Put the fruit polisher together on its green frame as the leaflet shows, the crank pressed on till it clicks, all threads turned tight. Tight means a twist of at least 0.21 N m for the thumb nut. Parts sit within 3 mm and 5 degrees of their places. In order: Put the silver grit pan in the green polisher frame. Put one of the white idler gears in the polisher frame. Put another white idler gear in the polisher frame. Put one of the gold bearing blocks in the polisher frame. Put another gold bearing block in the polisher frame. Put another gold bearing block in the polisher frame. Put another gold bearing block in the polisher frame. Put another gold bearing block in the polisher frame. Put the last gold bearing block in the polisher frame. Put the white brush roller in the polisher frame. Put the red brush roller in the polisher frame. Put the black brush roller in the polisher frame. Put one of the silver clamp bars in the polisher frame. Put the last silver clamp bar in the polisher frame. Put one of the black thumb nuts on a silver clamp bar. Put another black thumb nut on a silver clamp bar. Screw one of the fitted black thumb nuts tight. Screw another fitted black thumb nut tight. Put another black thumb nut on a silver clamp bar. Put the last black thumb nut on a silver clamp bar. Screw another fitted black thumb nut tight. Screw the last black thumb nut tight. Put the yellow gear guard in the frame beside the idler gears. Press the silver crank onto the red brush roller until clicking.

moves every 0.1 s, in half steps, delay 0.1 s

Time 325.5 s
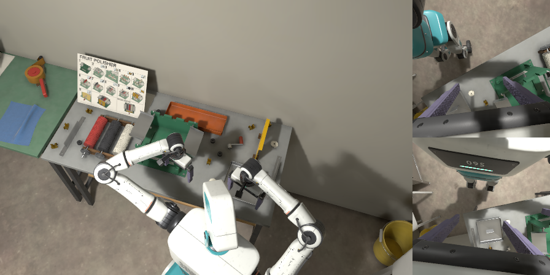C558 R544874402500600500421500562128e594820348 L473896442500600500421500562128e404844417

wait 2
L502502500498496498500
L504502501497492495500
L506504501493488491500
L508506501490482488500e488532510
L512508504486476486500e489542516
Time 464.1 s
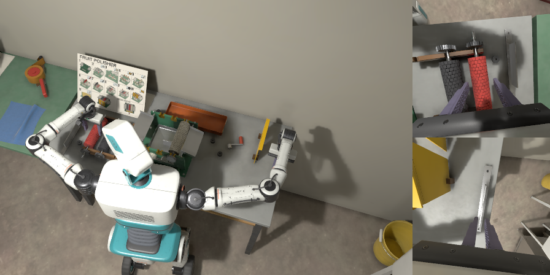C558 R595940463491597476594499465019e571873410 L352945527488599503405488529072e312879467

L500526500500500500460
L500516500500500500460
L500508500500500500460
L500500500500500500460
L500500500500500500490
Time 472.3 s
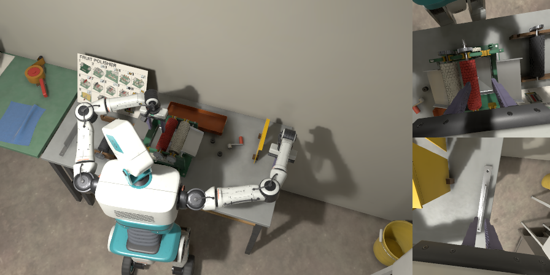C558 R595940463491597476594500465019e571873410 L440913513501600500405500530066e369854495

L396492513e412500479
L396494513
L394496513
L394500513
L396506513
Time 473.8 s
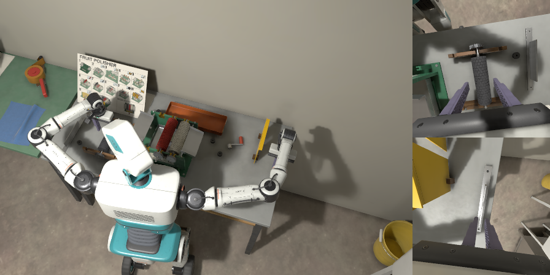C558 R595940463491597476594499465019e571873410 L372936521500600499405500530072e316871472

hold
hold
hold
L500522500500500498500
L500542498502502498500
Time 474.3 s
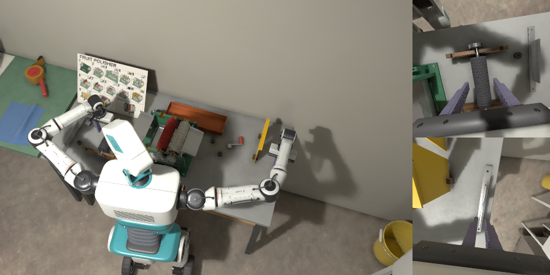C558 R595940463491597476594499465019e571873410 L372939521500600500405500530072e316872471

L500550498e500508500
L500546500500500500500
L500536500
L500528500500500500460
L500516500500500500460
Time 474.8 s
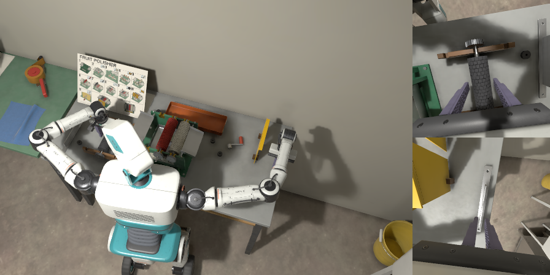C558 R595940463491597476594499465019e571873410 L372949521500600500405500531072e316875471

L500506500500500500460
hold
L500500500500500500460
L500500500500500500490
L500500500500500500490
L500500500500500500490
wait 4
L500466500
L502430500
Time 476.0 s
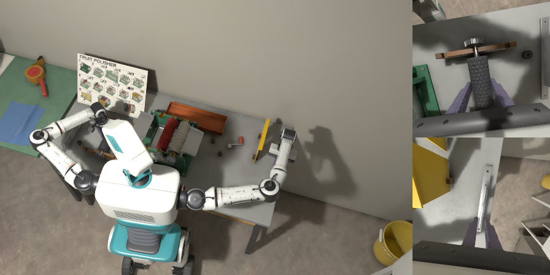C558 R595940463491597476594499465019e571873410 L372951521500600500405500531057e316875472

L508402501
L514392498502500500500
L525390498502500502500
L537396498501500504500e531454523
L553408497503500507500e543450531
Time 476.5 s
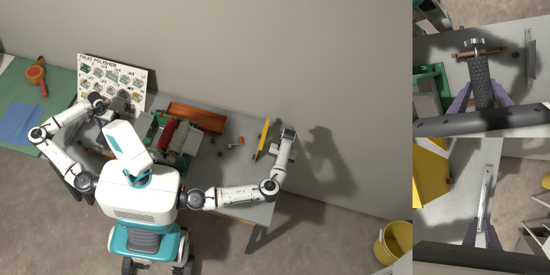C558 R595940463492597476594499465019e571873410 L376924521499600500405499530057e320865474

L569418497503500507500e557450538
L584436494503500507500e568454542
L594456493505500509500e578456541
L601476492505500509500
L605488493503500509500
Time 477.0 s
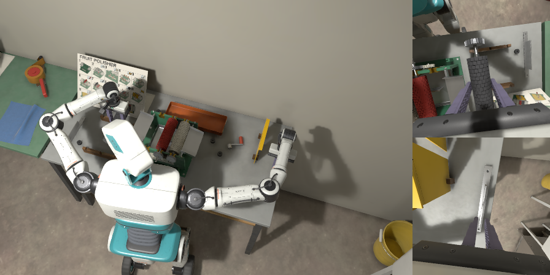C558 R595940463492597476594499465019e571873410 L395908519492600503405492530057e335855483

L605500493503500509500e600468531
L605508493505500509500e604464519
L601518492507500509500e603478515
L595530491505500507500e599498514
L576544494503502505500e579512513
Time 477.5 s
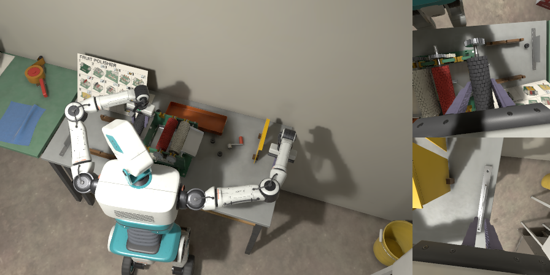C558 R595940463492597476594499465019e571873410 L423909517482598505406482529057e363847491

L553550497501502504500e557520511
L531548499502500502500e533518508
L512540500
L504522499
hold
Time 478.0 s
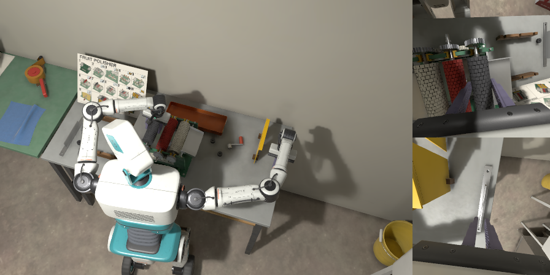C558 R595940463491597476594499465019e571873410 L436922516479597507407478529057e378852494

hold
hold
L500500502502500500500
L500504502506500499500
L500508500506500499500
L500508500506500499500
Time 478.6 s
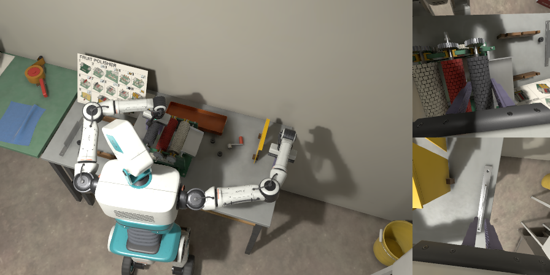C558 R595940463491597476594499465019e571873410 L436924517480597509407478529057e377853494

L500508500504500499500
L500508500
L500508500
L500508498
L501506496
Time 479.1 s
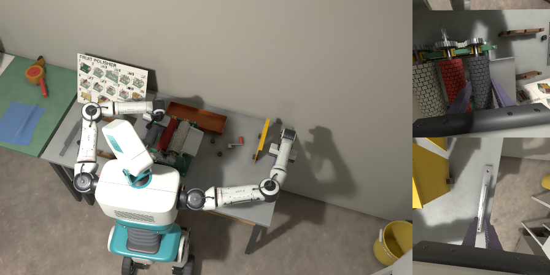C558 R595940463491597476594499465019e571873410 L436926517480597512407478528057e376853495

L499504496
L499504496496500501500
L500506498491500503500
L502506500493500503500
L500504500
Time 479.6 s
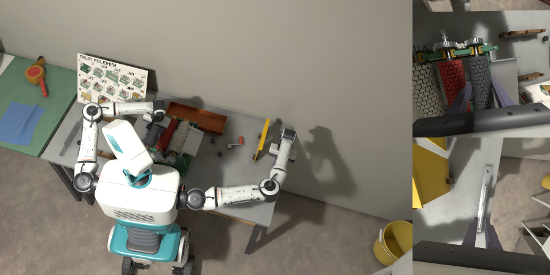C558 R595940463491597476594499465019e571873410 L436929516479598508407478529057e377855495

L500502500
hold
hold
L500498500500500500500
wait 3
L500500500500500500510
L500500500500500500505
hold
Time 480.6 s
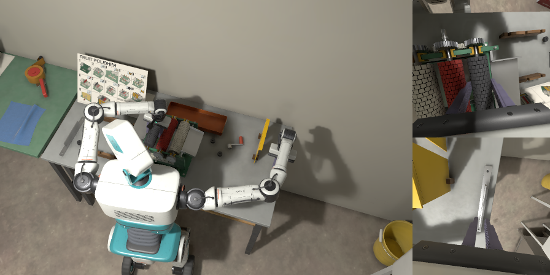C558 R595940463491597476594499465019e571873410 L436930516478597507407477529057e378856496

hold
R500502500 L506498499
R502520502 L509472497
R501540504502500502500 L513440496
R500550502 L505422497502494498500
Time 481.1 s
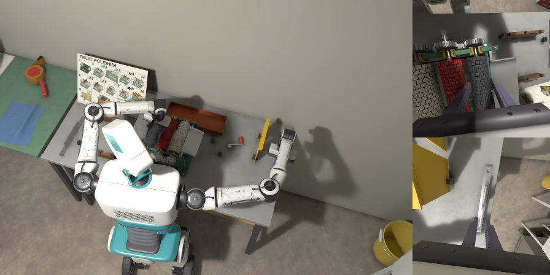C558 R595942463491597476594500465019e571874411 L437925516478597506407477529062e379853495

R500548502 L490420498505486497500
R498538502 L469436501505476497500
R500530500500500500481 L455460505505468497489
R500518500 L448480506507464495500
R500506502 L448490506507462495479
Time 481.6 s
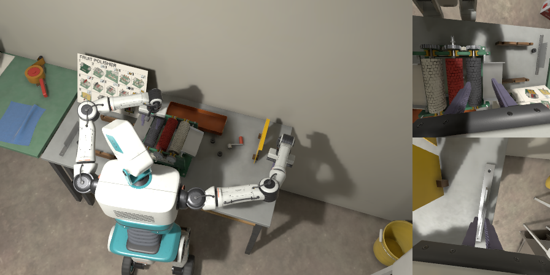C558 R595953463490597476594501465019e571875412 L430909516480598507403480509062e370846492

L449496504505462495500
R500500500 L448500506505462495469e451492488
L448504506507462497500
L449506504507462497460
L449506504505464495460
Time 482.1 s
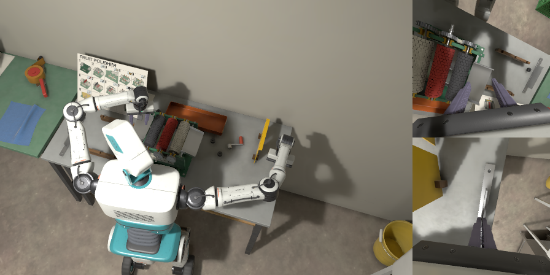C558 R595954464490597476594501465003e571875412 L418909518483598506404484476062e358845489

L448508506505464495475
L448510506505462497500
L448512506505462497500
L448512506505462497500
L448512506505462497500
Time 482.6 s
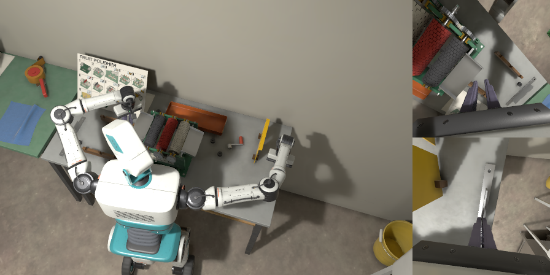C558 R595954464490597476594501465003e571875412 L403911519485599505418491443020e345847485

L449512504505464497500
L449512504503464494500e457506477
L448512506503462494500
L448512506505462497500
L448512506505462497500
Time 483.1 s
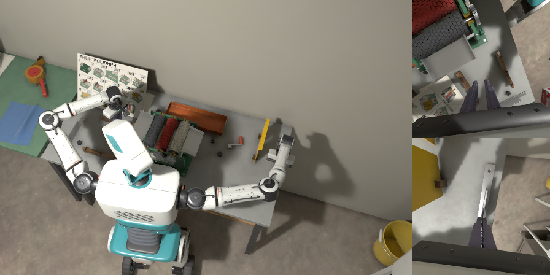C558 R595954464490597476594501465003e571875412 L389915520488599504443497418020e333850479

L449512504503462496500
L449512504503462496500
L448512506503462496500
L448512506503462496500
L448512506502462498500
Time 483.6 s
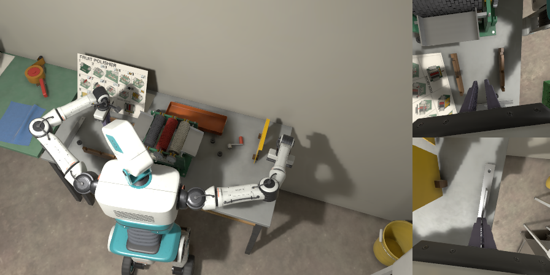C558 R595954464490597476594501465003e571875412 L375918521490599503477501403020e322855473

L448512506502464498500
L448512506503464496500
L449512504503462496500
L449512504502462498500e478508474
L448512506502462498500
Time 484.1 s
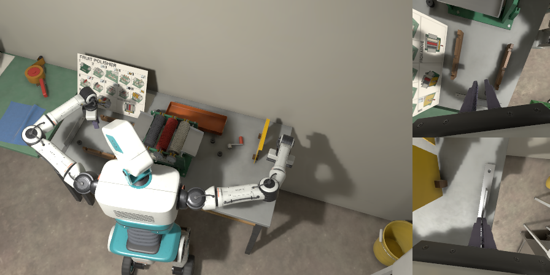C558 R595954464490597476594501465003e571875412 L361921523493600503512503401020e315860466

L450510506503462496500
L450514506503462496500
L448514506500462498500
L449514504500462498500
L449514504500462498500
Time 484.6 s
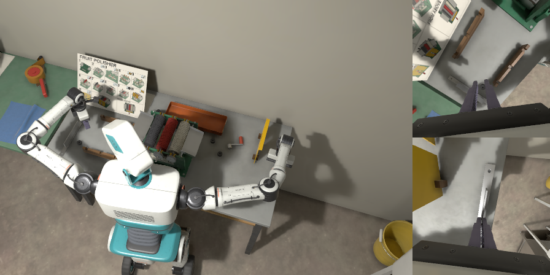C558 R595954464490597476594501465003e571875412 L345925524495600501550504414020e309864459

L448516506502462498500
L448516506503462496500
L448518506501462496500
L448518506500462498500
L450520506500464498500
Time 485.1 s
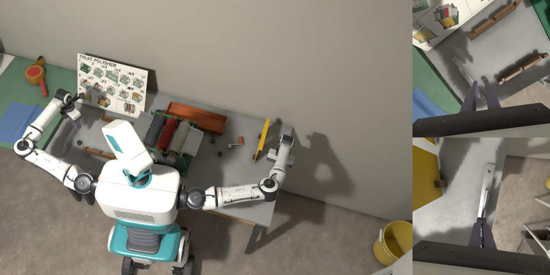C558 R595954464490597476594501465003e571875412 L332929526498600501576502435020e306868455

L451524504500464498500
L455526505500468498500
L461528504500472500500
L471532503500478500500
L479532503500486500500
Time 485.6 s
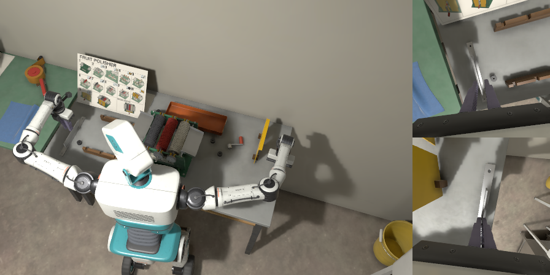C558 R595954464490597476594501465003e571875412 L320936527500600500593500462020e305871453

L490522500500492500500
hold
hold
hold
R500468500
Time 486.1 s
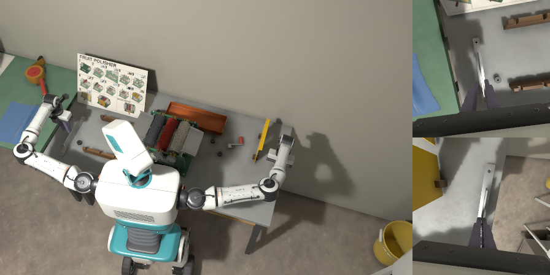C558 R595954464490597476594501465003e571875412 L317941527500600500595500469020e305872453

R498432502
R493406505500502498500
R485398508500504498500
R476396512500508500500
R466400519500512500500e495470515
